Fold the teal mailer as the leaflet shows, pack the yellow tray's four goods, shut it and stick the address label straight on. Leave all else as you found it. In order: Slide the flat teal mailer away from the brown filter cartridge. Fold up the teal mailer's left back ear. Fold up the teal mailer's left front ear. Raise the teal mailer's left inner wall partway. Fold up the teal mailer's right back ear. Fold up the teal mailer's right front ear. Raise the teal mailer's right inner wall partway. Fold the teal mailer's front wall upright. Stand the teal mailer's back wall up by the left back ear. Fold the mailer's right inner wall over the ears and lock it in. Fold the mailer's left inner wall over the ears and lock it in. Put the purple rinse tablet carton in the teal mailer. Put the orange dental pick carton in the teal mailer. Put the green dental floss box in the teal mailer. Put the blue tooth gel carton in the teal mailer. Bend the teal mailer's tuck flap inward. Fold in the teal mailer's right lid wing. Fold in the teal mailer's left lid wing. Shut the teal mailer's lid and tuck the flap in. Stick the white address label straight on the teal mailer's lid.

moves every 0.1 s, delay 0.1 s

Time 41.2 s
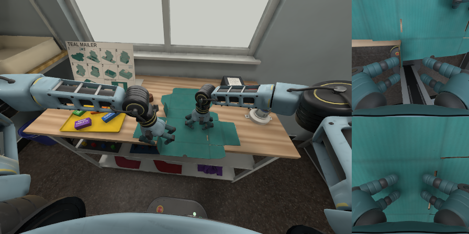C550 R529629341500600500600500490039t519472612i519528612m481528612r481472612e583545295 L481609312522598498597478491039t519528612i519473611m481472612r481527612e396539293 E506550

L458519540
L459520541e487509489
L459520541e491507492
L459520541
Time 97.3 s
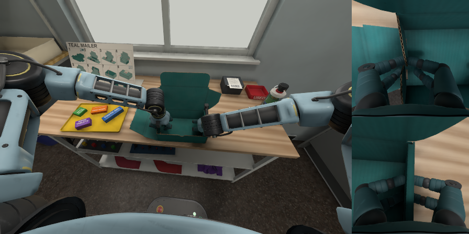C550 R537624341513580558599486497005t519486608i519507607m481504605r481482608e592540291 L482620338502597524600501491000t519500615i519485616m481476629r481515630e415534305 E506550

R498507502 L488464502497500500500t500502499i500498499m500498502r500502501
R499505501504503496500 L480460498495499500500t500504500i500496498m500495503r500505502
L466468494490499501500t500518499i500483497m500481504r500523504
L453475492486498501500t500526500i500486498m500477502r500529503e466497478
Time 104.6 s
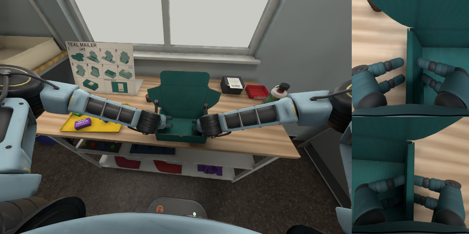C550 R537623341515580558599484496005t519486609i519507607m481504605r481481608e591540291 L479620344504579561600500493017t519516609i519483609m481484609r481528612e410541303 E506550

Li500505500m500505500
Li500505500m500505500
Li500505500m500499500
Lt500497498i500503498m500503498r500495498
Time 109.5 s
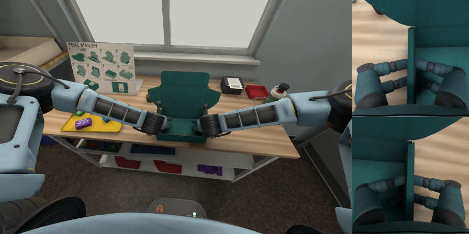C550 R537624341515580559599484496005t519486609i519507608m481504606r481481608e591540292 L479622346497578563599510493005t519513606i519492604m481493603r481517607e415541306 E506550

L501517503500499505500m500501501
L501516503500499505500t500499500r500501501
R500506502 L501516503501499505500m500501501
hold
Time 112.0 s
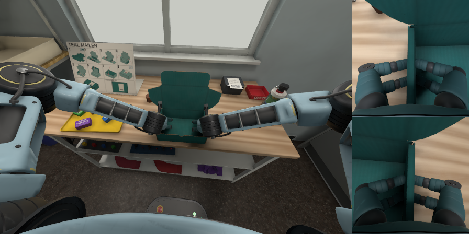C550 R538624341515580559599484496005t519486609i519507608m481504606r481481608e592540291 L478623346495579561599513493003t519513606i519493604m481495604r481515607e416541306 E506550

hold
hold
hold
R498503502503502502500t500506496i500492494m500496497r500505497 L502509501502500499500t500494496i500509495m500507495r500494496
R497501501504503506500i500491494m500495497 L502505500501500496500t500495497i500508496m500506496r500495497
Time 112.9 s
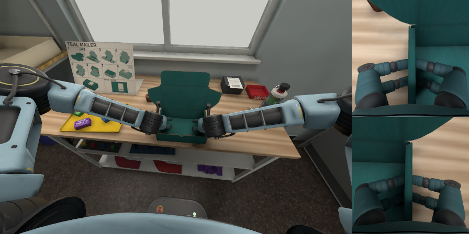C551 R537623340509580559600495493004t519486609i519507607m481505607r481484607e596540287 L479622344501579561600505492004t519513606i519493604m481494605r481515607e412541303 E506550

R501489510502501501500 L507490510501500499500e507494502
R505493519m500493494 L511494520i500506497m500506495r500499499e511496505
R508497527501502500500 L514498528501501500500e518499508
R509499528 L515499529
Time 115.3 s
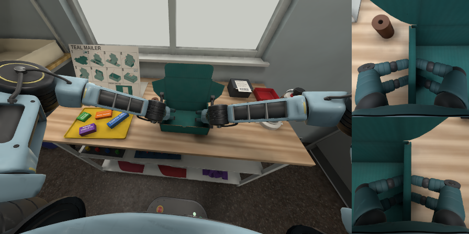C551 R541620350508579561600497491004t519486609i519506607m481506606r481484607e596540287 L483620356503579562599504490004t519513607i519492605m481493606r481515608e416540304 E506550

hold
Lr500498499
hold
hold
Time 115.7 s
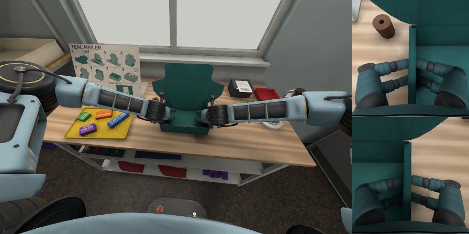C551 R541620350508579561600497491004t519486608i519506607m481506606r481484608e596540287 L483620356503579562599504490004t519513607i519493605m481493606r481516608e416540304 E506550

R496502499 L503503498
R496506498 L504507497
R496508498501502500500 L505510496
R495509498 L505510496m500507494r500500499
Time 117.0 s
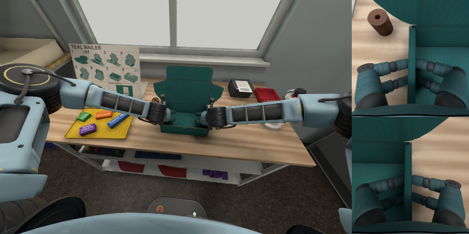C551 R541623350508580560599497490005t519486609i519508608m481507607r481485607e596542287 L484623356504579561599503490006t519513607i519491605m481491605r481515607e417542305 E506550

R496477499t500494499i500504499m500504499r500494500 L503480497t500506500i500496500m500496500r500506500
R498466498t500493500i500512499m500511500r500494501 L502467497t500506501i500491501m500491501r500504501
R500459495t500496500i500513499m500513500r500498501 L500459495t500504502i500490502m500490502r500503501
R503457491i500512499m500513501 L496457492t500502502i500490503m500490503e490476490
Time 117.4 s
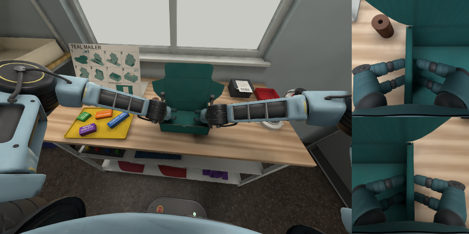C551 R540615349509579561599497490019t519480609i519516609m481515607r481479607e597537285 L484615355504579562599503490019t519519607i519484606m481484607r481520608e415537303 E506550

R508458482i500504500m500505501r500500501e515477482 L489458483t500501501i500496502m500496502r500501501
R512462474i500499501m500500501r500500501 L483462476i500500501
R510473477 L485474479t500501500
Rm500498501 L491487488m500501500
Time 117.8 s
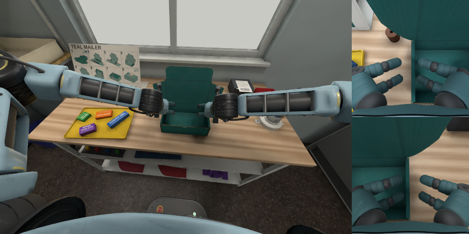C551 R543602343509578561599497490027t519480609i519522609m481522608r481479609e603531279 L481602349504578562599503490025t519520609i519478609m481478609r481521609e408530298 E506550

hold
hold
hold
hold
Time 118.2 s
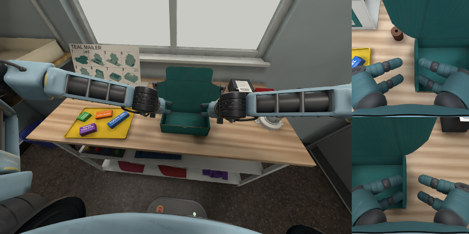C551 R543600342509579561599497489025t519480609i519521609m481521609r481479609e604530278 L479600348503579562599503491025t519521609i519479609m481479609r481521609e408530297 E506550

hold
R500499498
R500499498 L499499498
R501499497 L499499497
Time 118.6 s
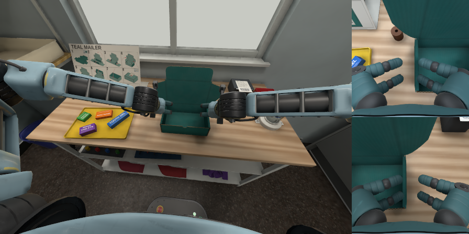C551 R543600341509579561599497489025t519480609i519521609m481521609r481479609e604530278 L479600348503579562599504491025t519521609i519479609m481479609r481521609e408530298 E506550

hold
L500499498
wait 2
Rt500499501i500500501m500500501r500499501
Rt500492509i500507509m500507509r500493509
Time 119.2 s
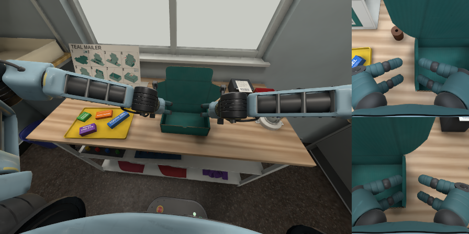C551 R544599341509579561599497489025t519480609i519521609m481521609r481479609e604530278 L479600347503579562599504491025t519521609i519479609m481479609r481521609e407530297 E506550

Rt500478519i500522519m500522519r500477519
Rt500464521i500537521m500537521r500463521
Rt500465514i500534515m500534515r500466515
Ri500528505m500528505r500473505
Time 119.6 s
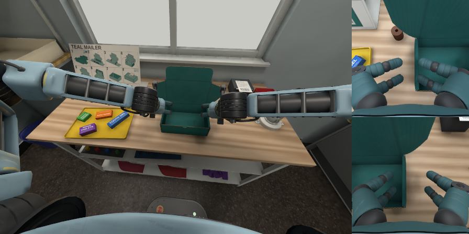C551 R544599341509579561599497489089t519446632i519551631m481551631r481448631e604530278 L479600347503579562599504491025t519521609i519479609m481479609r481521609e407530297 E506550

Rt500489499
Rt500495499
Rr500497500
Lt500501501i500499501m500499501r500501501
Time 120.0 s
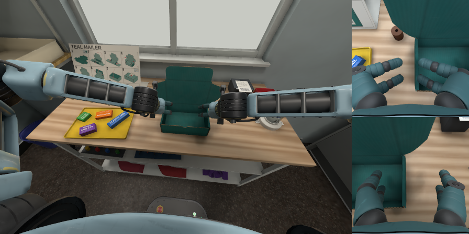C551 R544599341509579561599497489112t519434631i519566631m481566631r481434631e604530278 L479600347503579562599504491025t519521609i519479609m481479609r481521609e407530297 E506550

Lt500507510i500493510m500493510r500507510
Lt500521519i500477520m500478520r500523520
Lt500535520i500463521m500463521r500537521
Lt500535513i500466515m500466515r500534515
Li500473505m500472505r500527505
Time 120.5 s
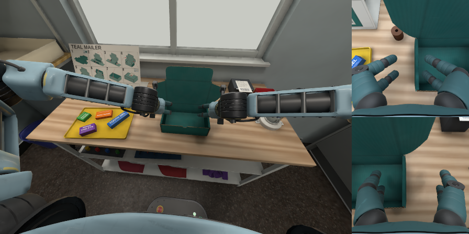C551 R544599341509579561599497489112t519434631i519567631m481566631r481434631e604530278 L479600347503579562599504491077t519547630i519454629m481455629r481546629e407530297 E506550

hold
Lt500505499m500493499
hold
R500498499500501501500t500505500i500495500m500494500r500505500 L497499498499498500500t500493500i500509500m500508500r500492500
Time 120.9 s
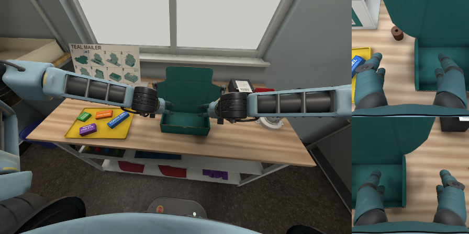C551 R544599341509579561599497489112t519434631i519567631m481566631r481434631e604530278 L479600347503579562599504491112t519565631i519434631m481434631r481566631e407530297 E506550

R503495499499506503500 L487500497498492497500t500488500i500512500m500512500r500488500
R507492499498511505500t500505500i500495500 L477501496497485495500t500488500i500512500m500511500
R509490499498514507500t500505500i500495500m500495500r500504500 L470502495496480493500t500489499i500511499m500510499r500490499
R509489498498514508500t500505500i500495500m500495500r500504500 L468502495496479493500t500488500i500511500m500510500r500490500
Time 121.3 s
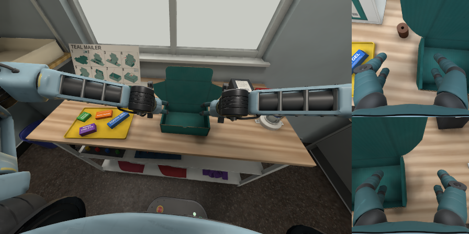C551 R546597341511580559598501479105t519440631i519561631m481560631r481439631e605530277 L473600346499581559600498505088t519552631i519447631m481446631r481554631e403531295 E506550

R510489498498515508500t500504500i500495500m500495500r500504500 L467502495495478493500t500488500i500511500m500511500r500489500
R510489499498515508500t500504500i500495500m500495500r500504500 L468502495495478493500t500489500i500512500m500511500r500489500
R510489499498515508500t500504500i500495500m500495500r500504500 L467502495495478494500t500495500i500505500m500511500r500489500
R510489499498515508500t500504500i500495500m500495500r500504500 L468502495496479494500t500496500i500505500m500504500r500496500
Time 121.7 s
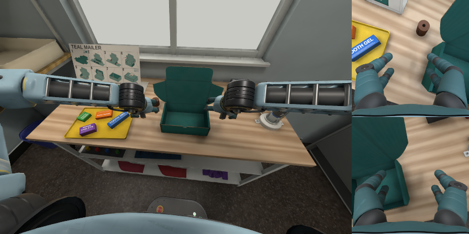C551 R549594341513583554592510462093t519446631i519555631m481554631r481444631e607530275 L461601345491584553595491531063t519539631i519459631m481458631r481542631e397533291 E506550

R510489498497515508500t500504500i500495500m500495500r500504500 L467502495496479494500i500504500m500504500r500496500
R510489498497515507500t500504500i500495500m500495500r500504500 L468502495496478493500t500496500i500505500m500504500r500496500e484503485
R510489499498515507500t500504500i500495500m500495500r500504500 L467502495495478493500t500499500i500501500m500501500r500499500
R510489499498514508500t500504500i500495500m500495500r500504500 L468502495495478493500i500501500m500502500r500499500
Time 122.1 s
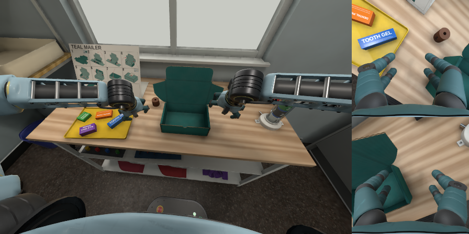C551 R553590340515586549582517446083t519450631i519549631m481549631r481448631e609530273 L450602343486588546583485554057t519536631i519463631m481462631r481537631e391535285 E506550

R510489499498514508500t500504500i500495500m500495500r500504500e503495494 L468503495495479493500t500501500
R510489498498515508500t500504500i500495500m500495500r500504500e502496495 L468502495496479493500
R510489498498515508500t500504500i500495500m500495500r500504500 L467502495496479494500
R510489498498515508500t500504500i500495500m500495500r500504500 L467502495495478494500
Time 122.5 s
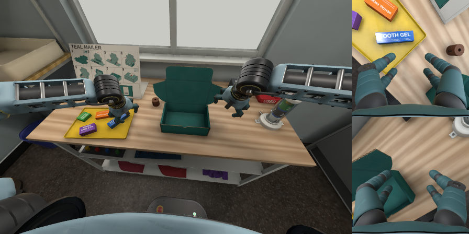C551 R556586340514588545569523432073t519455631i519544631m481543631r481452631e610528271 L438603341483592537565482574058t519537631i519463631m481463631r481537631e385538279 E506550

R510490499498515508500t500505500i500495500m500495500r500504500 L468502495495478493500
R511490499497515507500t500505500i500495500m500495500r500504500 L468502495495478493500
R510489499497515508500t500505500i500495500m500495500r500504500 L467502495496479493500
R510489499498515508500t500505500i500495500m500495500r500504500 L467502495496479494500
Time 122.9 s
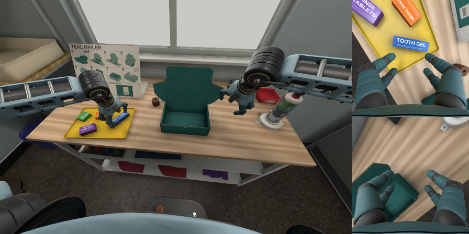C551 R560583340513591539554527420062t519460631i519539631m481538631r481457631e611529269 L427604340483595527541482589058t519537631i519463631m481463631r481537631e381542273 E506550

R510489498498514508500t500505500i500495500m500495500r500504500 L467502495496479494500
R511489498498514507500t500505500i500495500m500495500r500504500 L468502496495478493500
R511489498498515508500t500505500i500495500m500495500r500505500 L468502496495478493500
R511489499498515508500t500505500i500495500m500495500 L467502495495478493500
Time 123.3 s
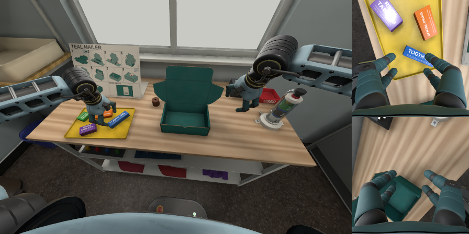C551 R563579339511593535536529411051t519466631i519533631m481533631r481461631e613529267 L416605338486598517515485598058t519537631i519463631m481463631r481537631e378545267 E506550

R510489499498515508500t500505500i500495500m500495500r500505500 L467502495496479494500
R510489499498515508500t500505500i500495500m500495500r500505500 L467502495496479494500
R511490498498515507500t500505500i500495500m500495500r500505500 L467502495496479494500
R511490498497514508500t500505500i500495500m500495500r500505500 L467502495496479493500
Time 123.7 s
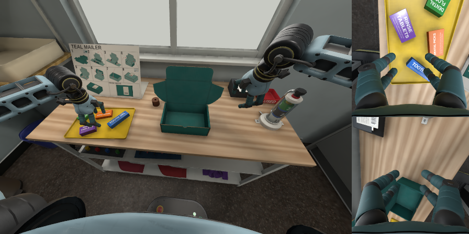C551 R567576339508595531516529406040t519472631i519528631m481528631r481466631e614529266 L404606337491599509489490599058t519537631i519463631m481463631r481537631e376547263 E506550

R511490498497514508500t500506500i500495500m500495500r500505500 L467502495496479493500
R510490499498514508500t500506500i500495500m500495500r500505500 L468502495496479493500
R509490499498513507500t500506500i500495500m500495500r500505500 L471502495496481494500
R508492499499511505500t500506500i500495500m500495500r500506500e501497497 L477502496497485496500
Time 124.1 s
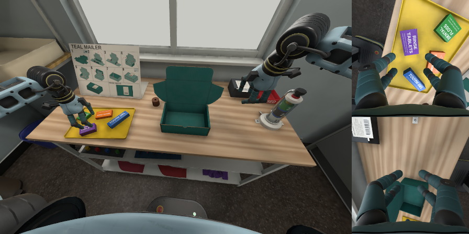C551 R570572339503596527498527404028t519479631i519523631m481522631r481471631e615529264 L393607335498600502464497593058t519537631i519463631m481463631r481537631e375549259 E506550

R506495498499507503500t500506500i500495500m500495500r500506500e500496498 L486503497498491498500
Rt500506500i500495500m500495500r500506500 L494503498499495499500
Rt500506500i500495500m500495500r500506500
Rt500506500i500495500m500495500r500506500
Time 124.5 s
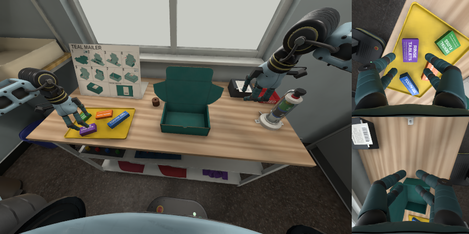C551 R571571339503597526491526404015t519486631i519517631m481517631r481478631e615529264 L389608335501600500456500590058t519537631i519463631m481463631r481537631e375549259 E506550

Rt500506500i500495500m500495500r500506500
Rt500506500i500495500m500495500r500506500
Rt500506500i500495500m500495500r500506500
Ri500495500m500495500r500506500
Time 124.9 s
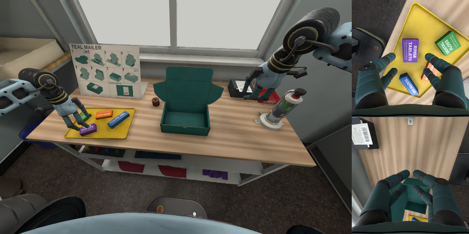C551 R571572339503597526491526404002t519493631i519512631m481511631r481484631e615528264 L389608335500600500456500590058t519537631i519463631m481463631r481537631e375549259 E506550

Ri500495500m500495500r500506500
Ri500495500m500495500r500506500
R501500500i500494500m500496500r500506500 L501499500
Rm500497500r500506500
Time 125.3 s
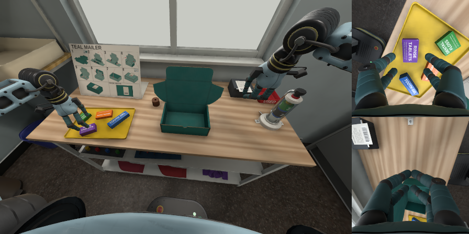C551 R571572339503597526491526404000t519495632i519508632m481506631r481491632e615529264 L389608335500600500456500590058t519537631i519463631m481463631r481537631e375549259 E506550

Rt500504498i500495497m500496498r500504498
Rt500504498i500495497r500504498
hold
Rt500504498i500493497m500494498r500505498
Rt500504498 L500500499
L500508499
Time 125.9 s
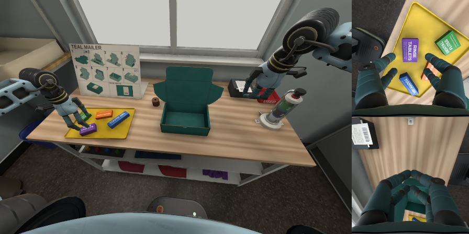C551 R571572339503597526491526404000t519495631i519508632m481505631r481492631e615529264 L389608335500600500456500590058t519537631i519463631m481463631r481537631e375549259 E506550

Rm500495498 L500520498
Ri500494497 L501527498
Rt500503498 L500528498
L500522500
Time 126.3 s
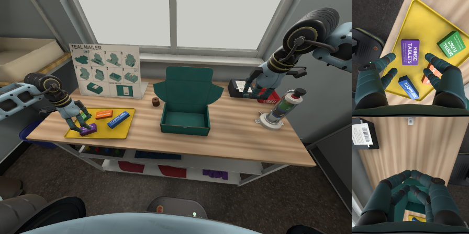C551 R571572339503597526491526404000t519495631i519507631m481505631r481492631e615529264 L389615335500600500456500590058t519537631i519463631m481463631r481537631e376550260 E506550

L499517502
Rm500496498 L499514503
Rt500503499i500495498 L499514502
Rr500504498 L499510501
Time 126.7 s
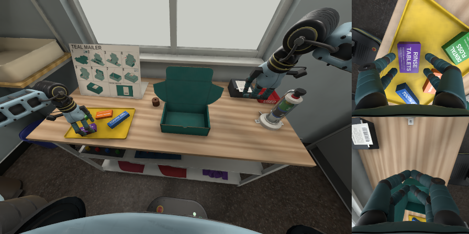C551 R571572339503597526491526404000t519495631i519507631m481505631r481492631e615529264 L389622336501600500456500590058t519537631i519463631m481463631r481537631e376550262 E506550

hold
Rt500503499
hold
Ri500496498m500496498r500504498
hold
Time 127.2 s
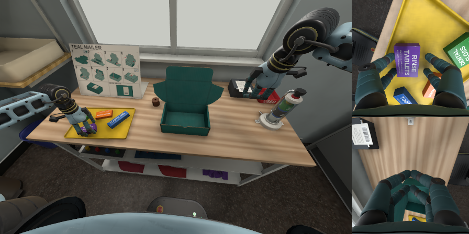C551 R571572339503597526491526404000t519495631i519507631m481505631r481492631e615529264 L389624336500600500456500590058t519537631i519463631m481463631r481537631e376550262 E506550

Rt500502499 Lt500495500i500505500m500505500r500495500
hold
Lt500495500i500505500
Lt500495500i500505500m500505500r500495500
Rm500497498 Lt500495500i500505500m500505500r500495500
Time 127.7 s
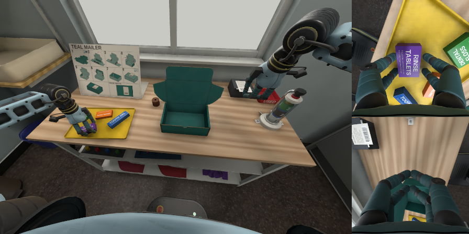C551 R571572339503597526491526404000t519494631i519507631m481505631r481492631e615529264 L389624336500600500456500590047t519531631i519468631m481468631r481533631e376550262 E506550

Lt500495500i500505500m500506500r500495500
Lt500495500i500505500m500506500r500494500
Lt500501500i500501500m500501500r500494500
Ri500496498 Lt500498499i500504499m500504499r500496499
